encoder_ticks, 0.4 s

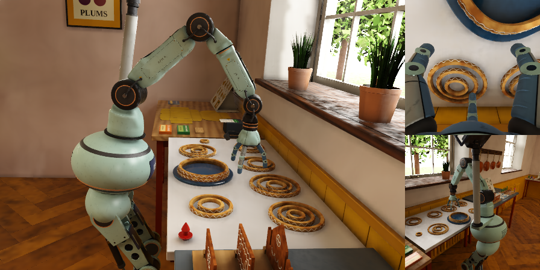R joints 10 33 108 2 33 -72, 454 -83 876, -1 0 -100, 50 87 0, 142, tips 0 -80 147, 69 39 147, -69 40 146. Torso joints 289. Base. Camera 134 -1335 1359, 10 96 -28, 99 -9 5
2162,2424,3274,2076,2425,1228,142,0,-80,147,69,39,147,-69,40,146,289,0,0,2048

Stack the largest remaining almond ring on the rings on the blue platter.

2188,2536,3034,2073,2548,1209,142,0,-80,146,69,40,146,-69,40,146,289,0,0,2048
